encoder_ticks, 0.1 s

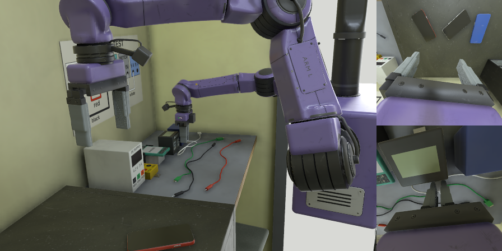R joints 100 33 68 51 78 96 -24, 660 -321 53, 3 0 -100, 18 -98 0, 13. L joints 165 -15 -42 91 54 -106 -8, 424 406 339, 0 0 -100, 0 100 0, 94. Torso joints 736. Base. Camera 22 838 512, 45 -85 -29, -89 -46 -5
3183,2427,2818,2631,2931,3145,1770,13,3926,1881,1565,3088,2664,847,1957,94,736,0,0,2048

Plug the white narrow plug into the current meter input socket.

3175,2405,2819,2594,2935,3147,1754,0,3925,1882,1565,3087,2664,847,1957,94,736,0,0,2048
